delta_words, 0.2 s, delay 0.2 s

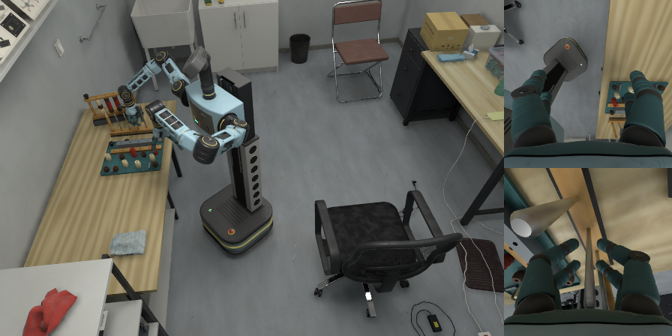R -799 1396 1714, 7 100 -2, 27 0 96, 24, tips 18 -20 131, 19 20 131, -19 20 131, -19 -20 131. L -465 1135 1203, 0 100 0, -100 0 -8, 112, tips 19 66 131, 19 -66 131, -19 -66 131, -19 66 131. Base. Camera 2262, -4 74 68, 100 5 0

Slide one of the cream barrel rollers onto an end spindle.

R left 1 up 88 near 6 tipaway 0 open 1t500500500i500500500m500499500r500500500 L right 0 B500500500
